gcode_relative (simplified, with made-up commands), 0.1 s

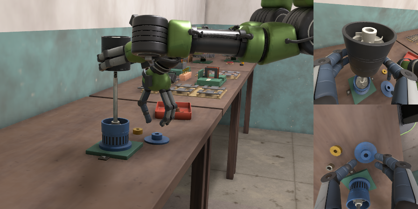R 429 53 66, -4 2 -100, -94 34 5, 41, tips 0 -30 146, 12 28 147, -12 28 146. L 506 171 242, 80 -50 -34, -53 -85 0, 69, tips 0 43 145, 12 -43 146, -12 -43 146. Base. Camera 136 1079 357, 27 -94 -23, -96 -28 2

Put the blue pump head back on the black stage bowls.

T1 G91 G1 X0.0 Y0.2 Z-4.6 A0.0 B0.0 C0.0 S40.7
T2 G91 G1 X0.2 Y0.2 Z-1.3 A0.0 B0.0 C0.0 S54.3
